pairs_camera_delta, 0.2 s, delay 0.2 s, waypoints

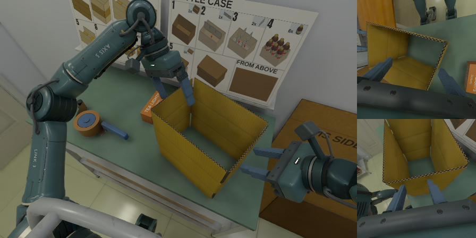R 177 98 429, -50 2 87, 70 -59 41, 50. L -8 -61 499, 34 77 53, -63 -23 74, 110. Base. Camera 679, -1 -57 -82

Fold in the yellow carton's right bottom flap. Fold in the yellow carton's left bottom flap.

R: position x=-20 y=-11 z=+15 | L: position x=+17 y=+19 z=-5 rotation rx=-0.1 ry=+0.0 rz=+0.1 | base forward=-1 left=+0 turn_left=+0.0
